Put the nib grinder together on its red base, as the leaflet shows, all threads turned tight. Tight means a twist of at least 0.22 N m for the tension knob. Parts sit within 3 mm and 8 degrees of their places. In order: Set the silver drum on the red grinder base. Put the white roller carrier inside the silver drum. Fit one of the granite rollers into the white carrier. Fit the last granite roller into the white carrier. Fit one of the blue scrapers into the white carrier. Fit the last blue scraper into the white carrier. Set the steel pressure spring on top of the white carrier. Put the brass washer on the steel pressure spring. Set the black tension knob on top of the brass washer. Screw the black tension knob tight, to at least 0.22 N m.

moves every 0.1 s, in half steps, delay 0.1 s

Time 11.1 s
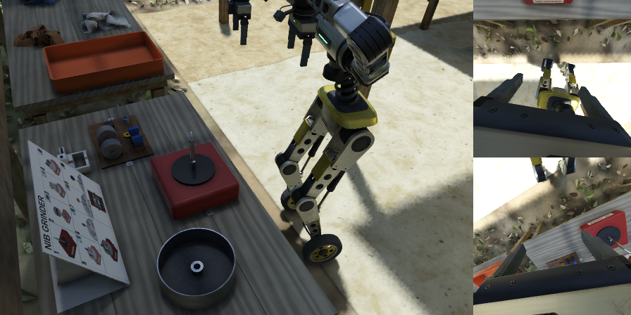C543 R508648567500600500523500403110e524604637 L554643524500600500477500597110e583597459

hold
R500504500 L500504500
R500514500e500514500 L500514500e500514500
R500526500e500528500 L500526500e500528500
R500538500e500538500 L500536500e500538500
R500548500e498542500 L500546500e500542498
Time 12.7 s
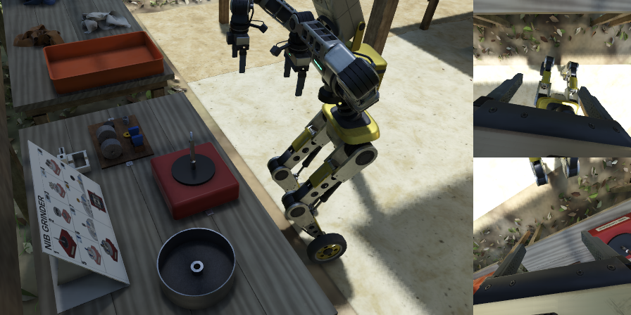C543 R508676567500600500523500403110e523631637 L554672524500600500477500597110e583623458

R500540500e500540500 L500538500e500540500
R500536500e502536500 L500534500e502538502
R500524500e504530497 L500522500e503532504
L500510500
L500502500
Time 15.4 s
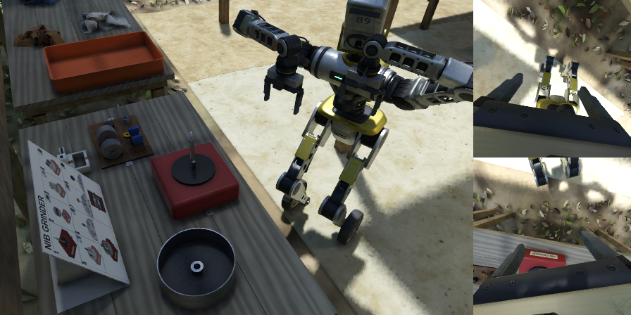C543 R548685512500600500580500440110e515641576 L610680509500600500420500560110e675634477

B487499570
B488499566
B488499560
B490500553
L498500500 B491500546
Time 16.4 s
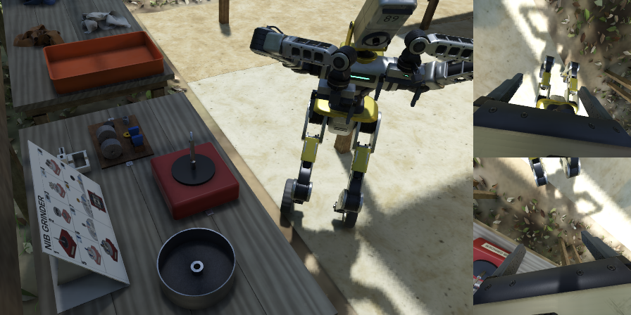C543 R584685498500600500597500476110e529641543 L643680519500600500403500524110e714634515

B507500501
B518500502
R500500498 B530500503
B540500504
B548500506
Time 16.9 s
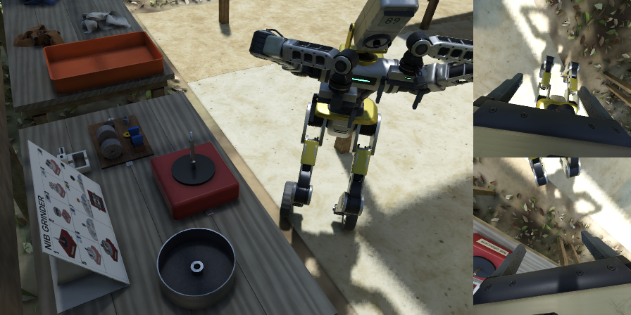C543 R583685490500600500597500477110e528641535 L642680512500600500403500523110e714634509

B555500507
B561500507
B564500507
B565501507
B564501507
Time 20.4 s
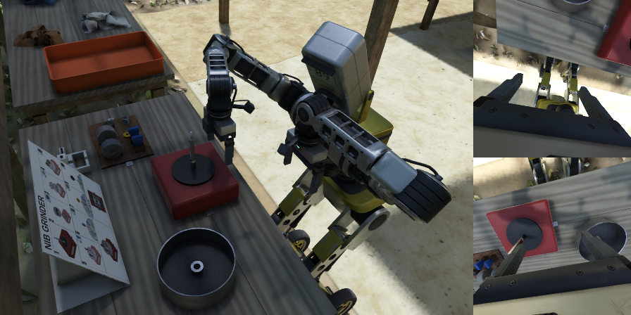C543 R494685456500600500546500411110e492641527 L549680425500600500454500589110e592634369

L502500498 B505500479
B503500488
R502498498
hold
hold
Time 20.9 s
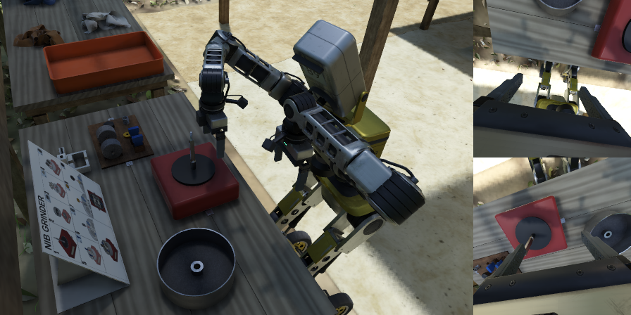C543 R490685461500600500539500408110e493641533 L542680427500600500461500592110e582634368

hold
L500500500
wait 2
R496510488500500500460 L490510487500500500460
R490520477500500500460 L477522471500500500460
R484530464500498500460 L462532452500498500460
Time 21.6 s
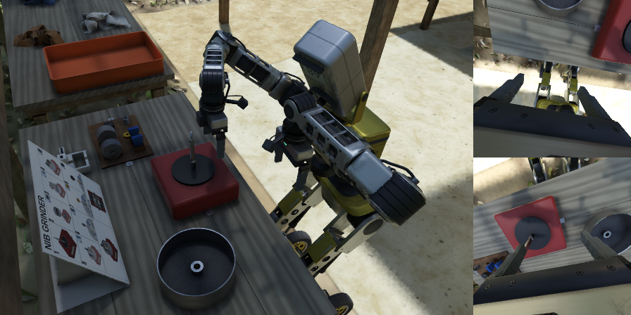C543 R490686460500600500539500408093e493641532 L542681426500600500461500592090e582635367

R480536453500498500466 L449538439500498500466
R477542445 L444544430e496536476
R474544439500498500500 L439546425500498500500e497534480
R471546436 L439546423e493534483
R471548434 L439546423e490534486
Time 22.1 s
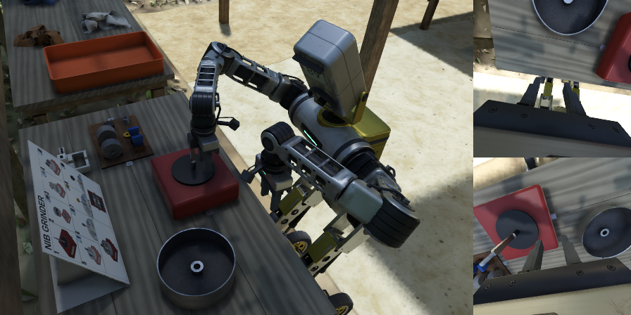C543 R484696447500600500540500409036e490646519 L528692410500600501459500591036e581644361

R473548434498498500500 L439546425498498502500e486532488
R473548436 L439548425e481528493
R471548436500498502500 L437548425e477526496
R472550438500498502500 L437548425498498500500e471528499
R476550443498498500500 L439550425e470528501
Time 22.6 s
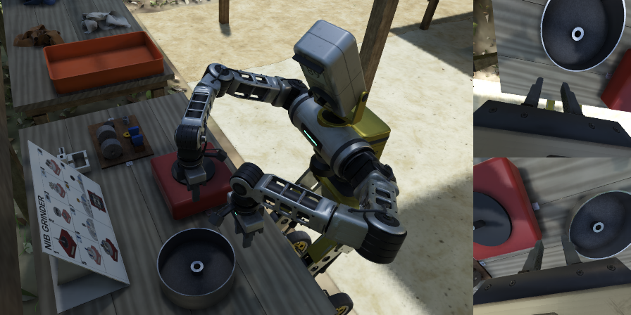C543 R476709429500600500542500409036e491655499 L511705389500600500458500591036e576653358

R480546451498498500500 L440552429e464524506
R483538460 L445552436500498502500
R487532472 L455548447
R491526481500498500500 L468538463
R494518489 L480528479
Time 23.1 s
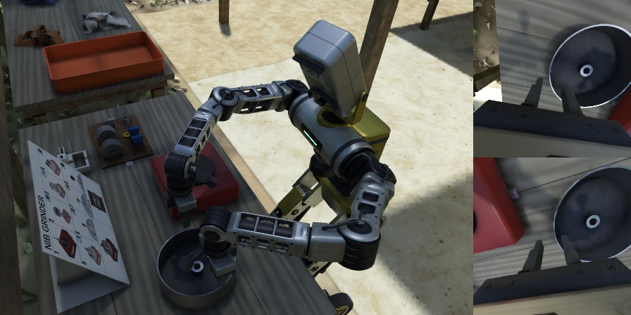C543 R471721417500600500543500410036e496665484 L496719370500600501456500590036e567661359

R499512494 L488518490
R499506496 L495510497
L498504500
R500502500 L500502500
hold
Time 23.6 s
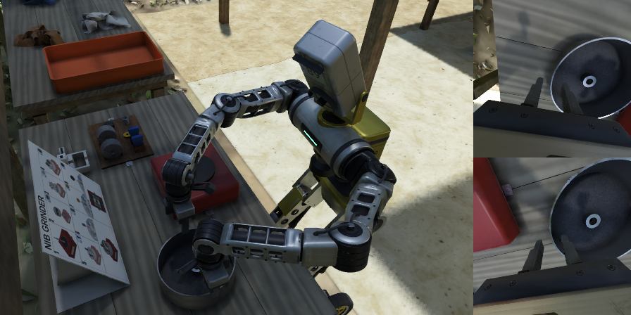C543 R470724415500600500544500410036e497668482 L493724367500600500457500590036e565663360

hold
L500500500
hold
R500502500 L500502500
R500512502 L500514502
R500526502 L502526502
R500540502 L502540502
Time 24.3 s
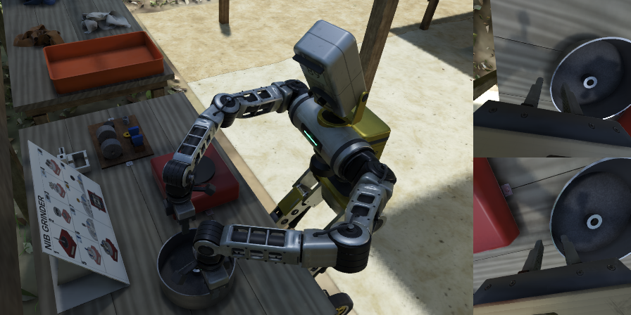C543 R470726415500600500544500410036e497668482 L493726367500600500457500590036e565664359

R502550502 L500552502
R500556500 L500558502
R498556500 L500554500
R500546500 L500546498
R500534500 L500536500
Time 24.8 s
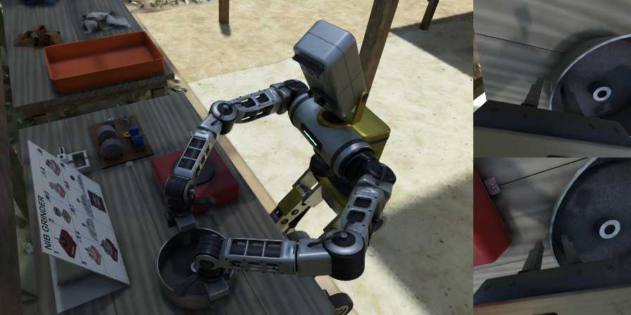C543 R470740416500600500544500410036e496675482 L493740368500600500456500590036e564670359

R500520500 L500518500
R500506500
L500500500
R500498500500500500464 L500500500500500500464
hold
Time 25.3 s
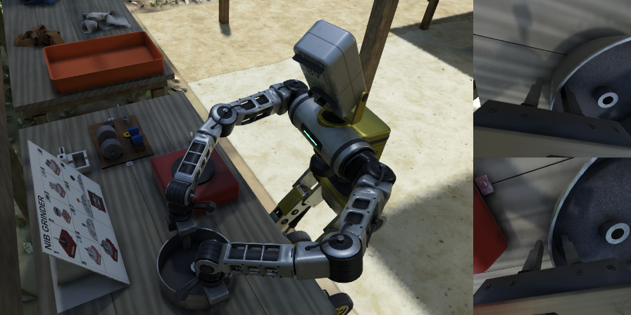C543 R470744416500600500544500410036e496678482 L493744368500600500457500590034e563672359

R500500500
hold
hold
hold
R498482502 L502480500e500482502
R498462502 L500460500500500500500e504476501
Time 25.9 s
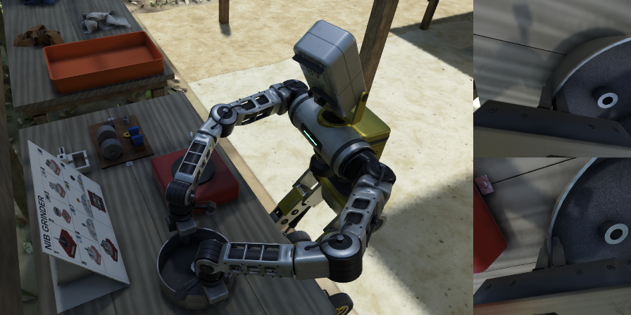C543 R470743415500600500544500410004e496678482 L493744368500600500456500590004e563672359

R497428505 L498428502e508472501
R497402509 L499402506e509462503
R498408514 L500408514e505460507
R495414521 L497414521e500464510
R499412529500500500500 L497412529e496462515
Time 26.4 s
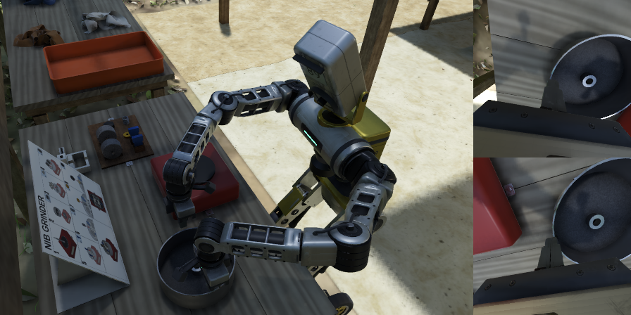C543 R470723418500600500544500410000e495668485 L493723370500600500456500590000e565663360

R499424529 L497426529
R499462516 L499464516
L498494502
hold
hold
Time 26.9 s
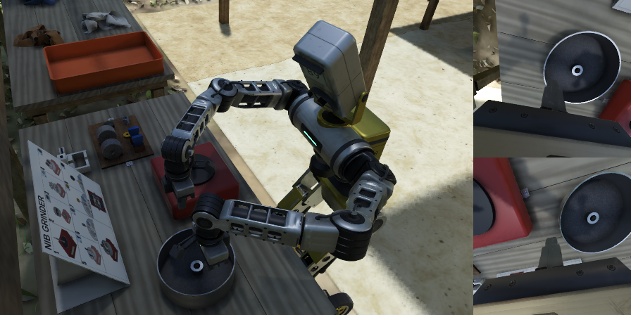C543 R469711422500600500544500410000e494660490 L493711374500600500456500590000e564657362

R501514494500500500536 L501514494500500500536
R502532486 L502532486
R502552477 L502552477
R502564473 L502562475
R500570478 L502570477
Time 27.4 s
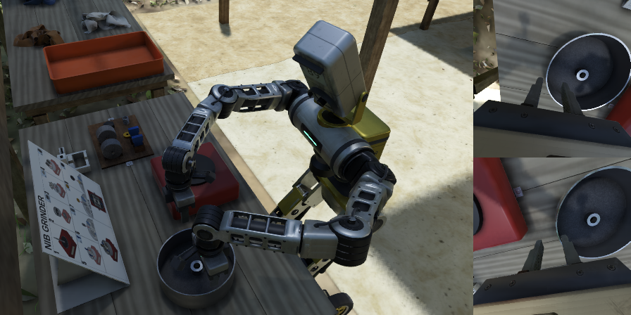C543 R470719418500600500544500410036e495663487 L493719371500600500456500590036e564660361

R502574486 L501574484
R501576494 L501574492
R500572498 L502572498
R500560498 L500560500
R500544500 L500544500e492514501
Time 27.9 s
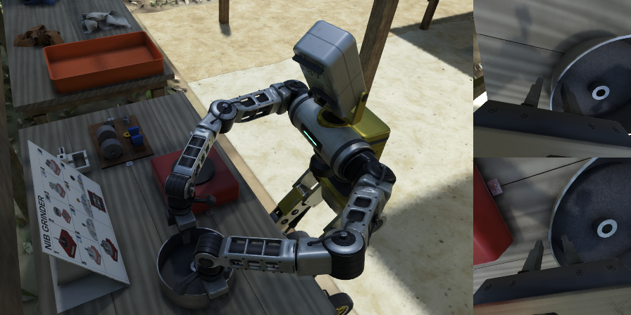C543 R470739416500600500544500410036e495675483 L493739368500600500456500590036e564669359

R500524500 L500522500e492500503
Le498502500
L500500500
R502498500500500500464 L500500500500500500464
L500500502
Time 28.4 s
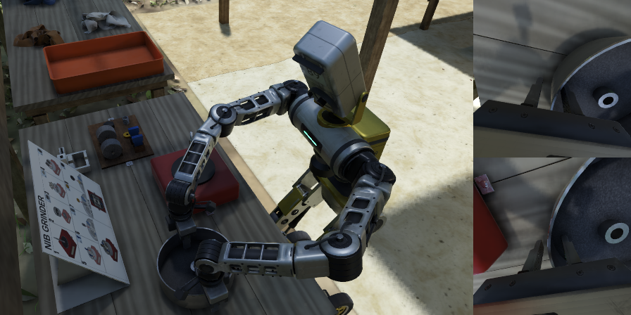C543 R470744416500600500544500410035e495678482 L493744368500600500456500590036e563671359

hold
L502500498
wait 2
R498498500 L502496498
R498494500 L502494498
R498490500 L502490498
R498486500 L502486498
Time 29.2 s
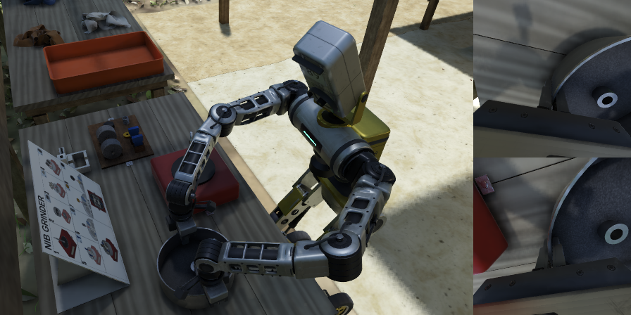C543 R470743416500600500544500410004e495678483 L493743368500600500456500590004e563671359

R498482502 L500482498
R498480502 L500480500
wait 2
L500488498
hold
R498488500
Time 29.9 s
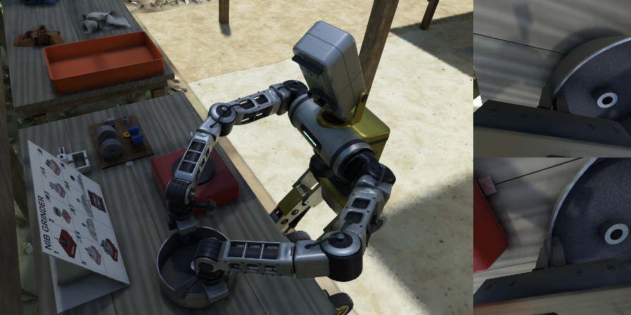C543 R470742415500600500544500410004e495677483 L493742368500600500456500590004e563671359

R496478503 L500478500
R496466503 L500466500
R498454502 L500452500
R499440504 L500440500
R497430507 L499430504
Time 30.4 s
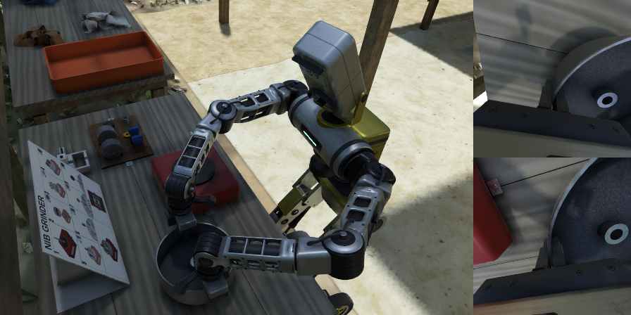C543 R470736416501600500544500410004e495675483 L493736368500600500456500590004e564669359

R496424511 L499424508
R497418517 L500418514e501464508
R496412523 L499412520e500458512
R495408531 L497408529e497456517
R494406537 L496408535
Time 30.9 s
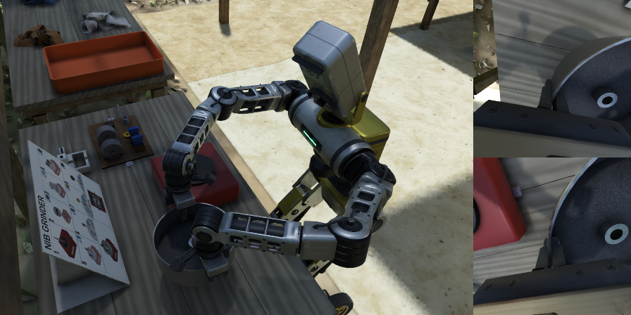C543 R470716419500600500544500410004e495665487 L493716372500600500456500590004e564661361

R493408546 L497408543
R494412552 L496412551
R492418560e495452554 L493418558
R493422566e495456556 L494424562
R491428570e496462560 L493428568
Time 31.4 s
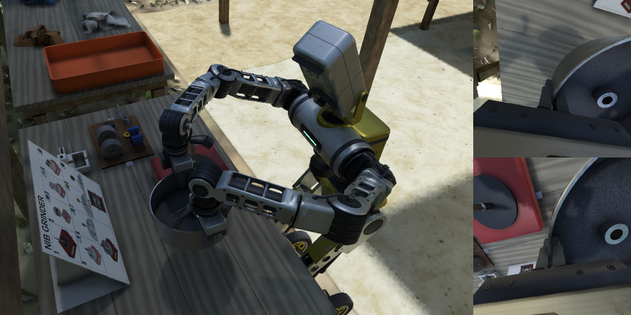C543 R468695433500600500544499410004e493653498 L491695385501600500456500590004e561651367

R492432574e496468563 L494434572
R491438579e499472565 L492440576
R491442581e501476567 L493444578
R492448584e501480569 L491450583
R490454589e503486570 L492456584
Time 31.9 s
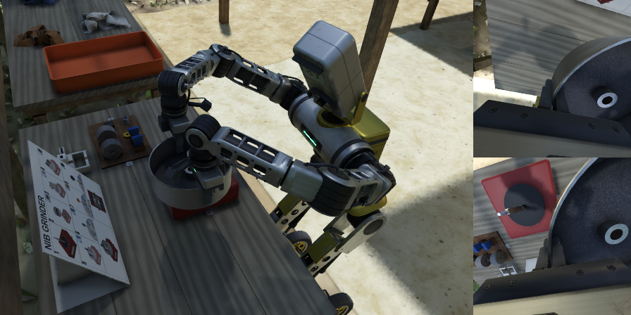C543 R466680453500600499545500410004e492645516 L489680405501600500456500590004e554642378

R490460589e505490570 L492462586
R491464591e508490572 L492466586
R491468593e516484572 L492470588
R491476593e520490570 L490476589
R490482589e517500566 L492484586
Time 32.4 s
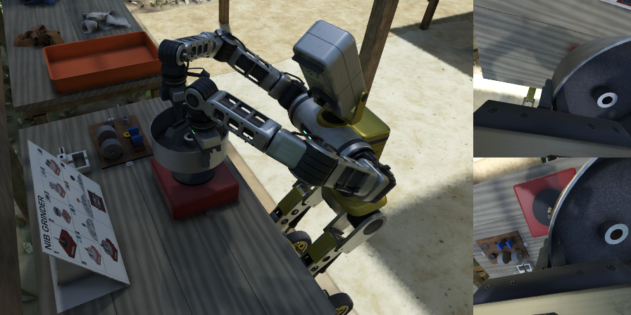C543 R463673477500600499545499410004e493642536 L486673430501600500456500590004e547637393

R491488583e512508561 L493490580
R494494572e511512553 L493496570
R494500564e509514545 L494502560
R494506552e508514537 L496508549
R497508541e509512531 L496510537
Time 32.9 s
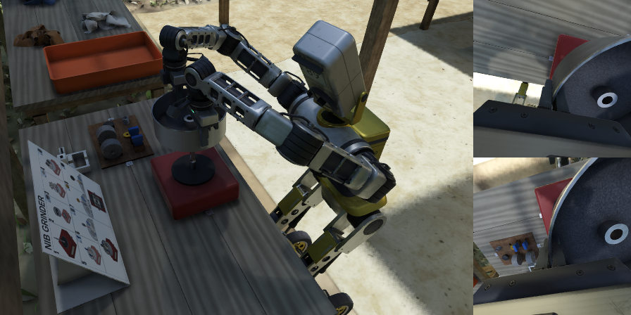C543 R461673497500600499545499410004e497645552 L484673449501600500456500590004e542637409

R498510527e506510521 L498512525
R499510516e502508514 L500512514
R501506508e501506506 L501508504
R501500504e500502502 L502502500
R500496502 L502498498
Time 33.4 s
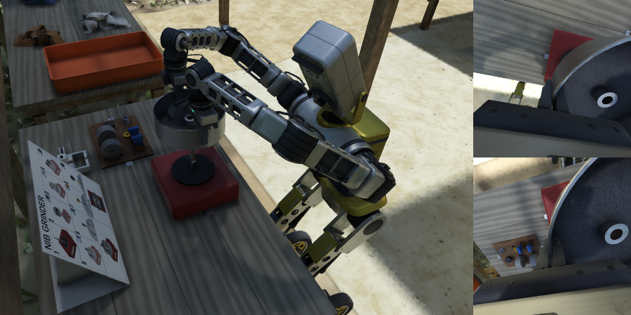C543 R460678502500600499545500410004e498648558 L483677455501600500456500590004e540638412

L502496498
hold
hold
hold
R502504500 L501506496
R502516500502502498500 L501518496
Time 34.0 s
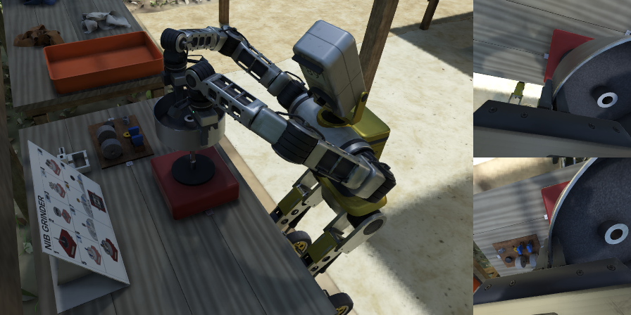C543 R460678502500600500545500411004e498648559 L483678455501600500456500590004e539638412

R502524500 L501526496
R502528500 L501530496
R502534500 L502536498
R500540500 L502542498
R500542500 L502544498
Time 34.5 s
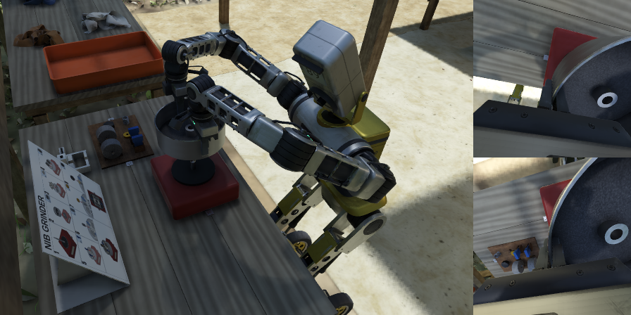C543 R460688502500600500545500411004e497652561 L484688455501600500456500590004e538641409

R502542502e499512506 L502544498500502500500
R502542502e501512508 L502542498e496512490
R500542500e499514506 L502542498e496510490
R500540500e497514507 L502542498e494514491
R500542502e497514505 L502544498e494516491
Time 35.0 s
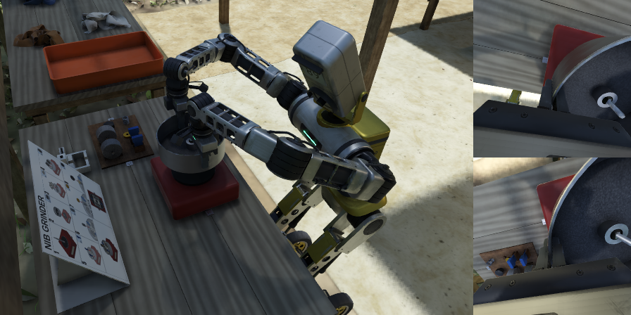C543 R460702502501600500545500410004e497657563 L483702454501600500456500590004e536646406

R502542500e497514505 L502544498e495516493
R502542500e496514503 L502542498e495516493
R500540500e496514503 L502542498e495518493
R500540502e496514501 L502542498e493518495
R502538502e496514501 L502542498e493516495
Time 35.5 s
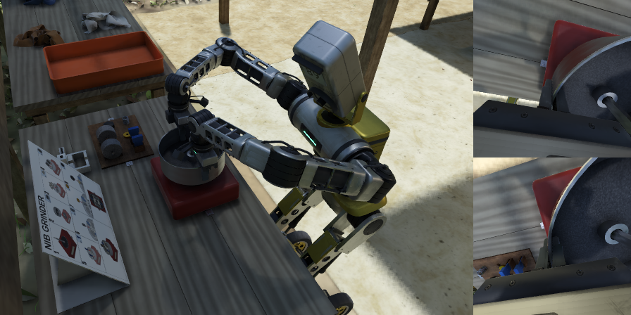C543 R460715502500600500544500410004e496661565 L483715454501600500456500590004e534651404

R500532500e496510501 L502534498e495514497
R500514500e498504498 L502516498e498508498
R500500500 Le500502498
hold
hold
R500494500500500500500 L500494500500500500500
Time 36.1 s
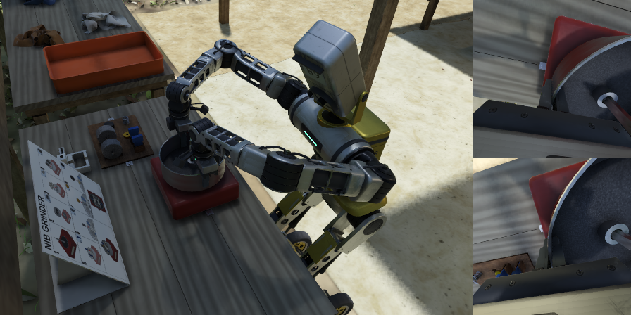C543 R460721502500600500545500410004e495664565 L483721454501600501456500590004e533654403

hold
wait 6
R502494500500500500526 L502494500500500500526
R502500500 L502500500
hold
L500504500
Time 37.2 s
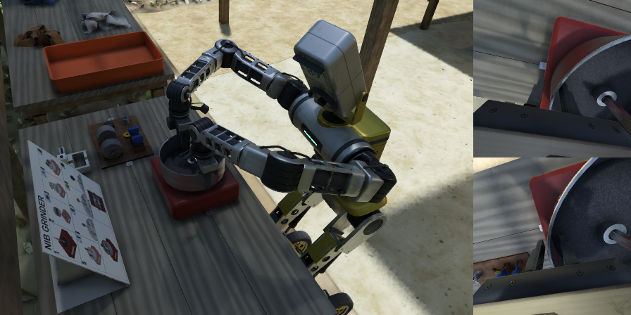C543 R460721502500600500545500410030e495664565 L483721454501600501456500590030e533654403

hold
R500490502 L502492500
R500476502500502500500 L502478500
R500454500 L502452498
R500430500 L500426498
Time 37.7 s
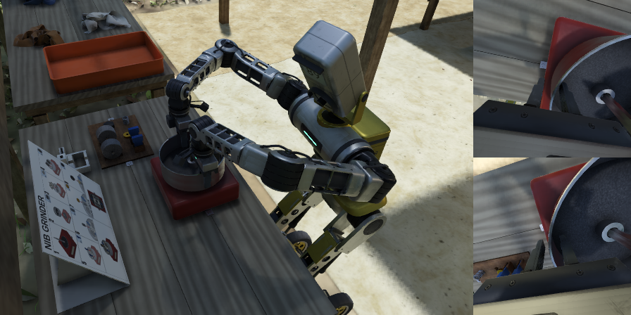C543 R460718502500600500544500410030e495663565 L484717454501600501456500590030e533653403

R500420500500506500500 L500408500
R500426500500518500500 L500400502
R500436500500528500500 L500400502
R500442500500532500500e506470489 L500404500
R500444500500534500500 L500420500e514468526
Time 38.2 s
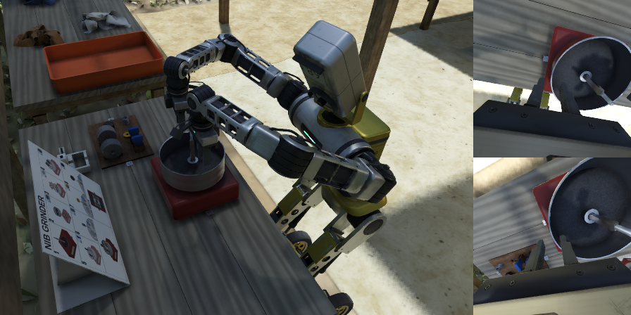C543 R460698502500600500529500404030e496657563 L484692454501600501456500590030e537644406

R500444500500534500500 L500440500
R500448500500534500500 L500464500
R500450500500532500500 L500486500
R500458498500528500500
R500468500500520500500
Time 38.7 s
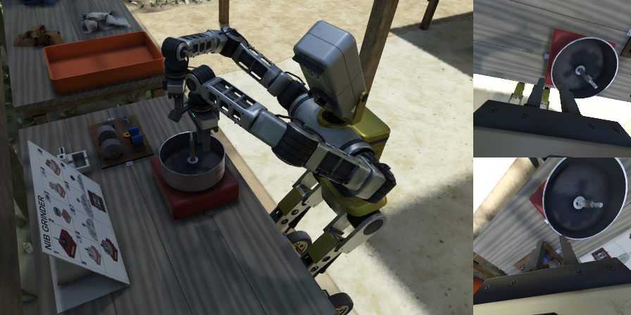C543 R460683502500600499498499400030e498650560 L484680454501600501456500590030e539639411

R500482500502512500500
hold
hold
hold
B499500497
R500500500 B496500489
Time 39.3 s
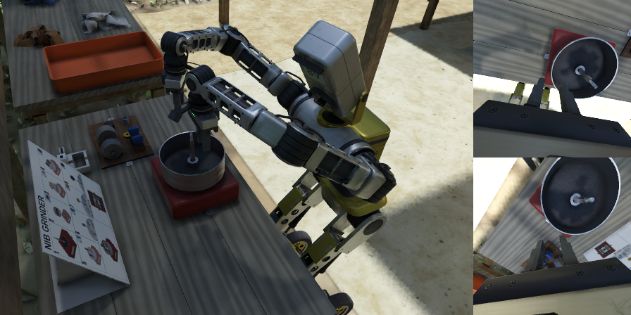C543 R460680502500600500490500400030e498648559 L484680454501600501456500590030e539639411

B491500479
R501498504 B486500468
L500500502 B483501458
L501500504 B479501449
L500500502 B476501442
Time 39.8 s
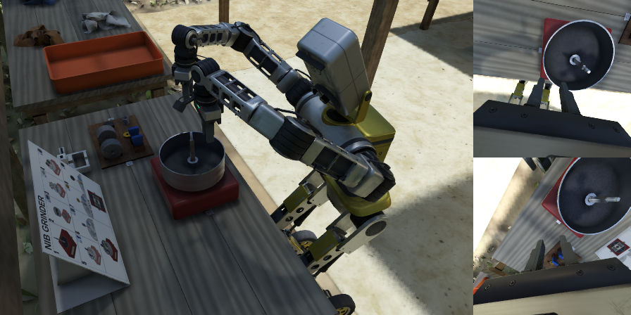C543 R468680516500600500481500402030e511648569 L487680466501600501465500594030e538639418

R502500502 B474502435
R502500502 L500498500500502502500 B472502430
B470502426
B468502423
L502500502 B468502422
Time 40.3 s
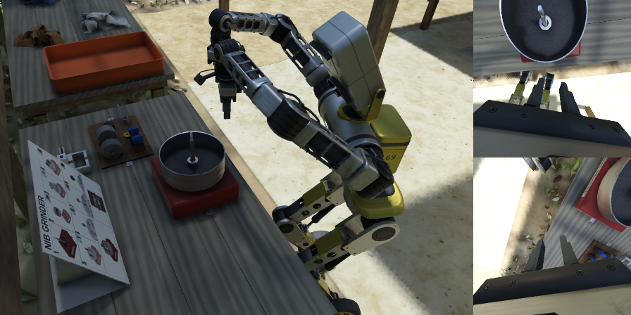C543 R496680550500600500457500410030e551648590 L501680497501600500491500600030e539639437

B469502423
B470503425
B471502429
B473502434
B476501440
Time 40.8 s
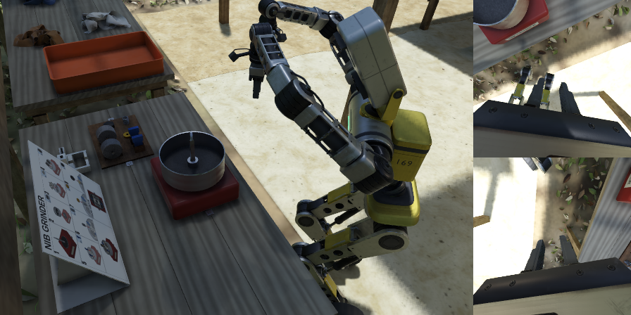C543 R537680578500600500433500426030e602648601 L527680526501600500520500598030e545639458

L498500498 B479501447
B482501456
R498500498 L498500498500498500500 B486501466
B490500476
B494500486
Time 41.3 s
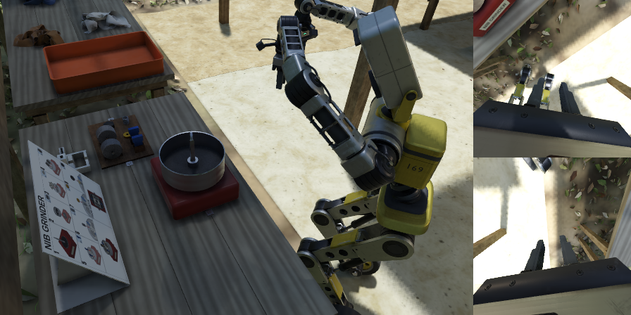C543 R568680589500600500420500440030e635648599 L548680540500600500538500593030e552639470

R498500500 L498502498 B500500494
B509500493
R496502501500500500500 B520500486
B531499477
R500502502 L501500504 B542498468
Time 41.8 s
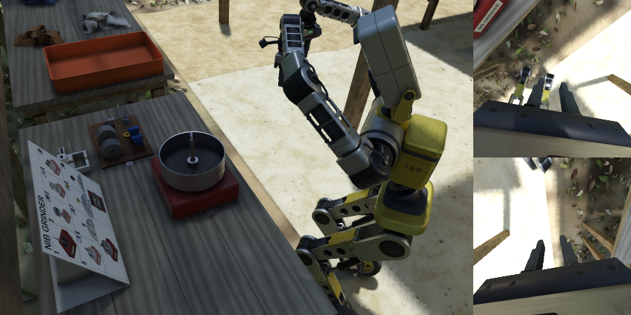C543 R570680593500600500417500444030e638648601 L548680545500600500542500591030e550639474

B550498461
B557498457
B561498453
B564497451
B564497451
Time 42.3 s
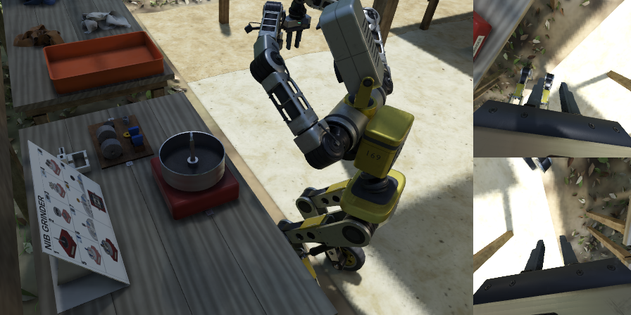C543 R564680617500600500410500457030e632648614 L535680572501600500555500584030e526639502

B563497452
B559497454
B553498459
B545498465
B536499472
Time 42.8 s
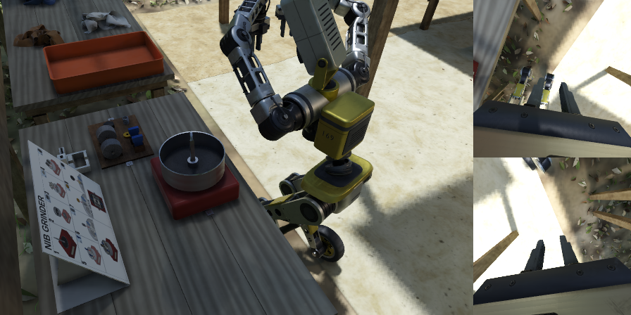C543 R561680646500600500403500474030e628648630 L525680607501600500569500573030e503639539

B526500480
B515500489
R500498498 L499500496
B500500505
B501500513
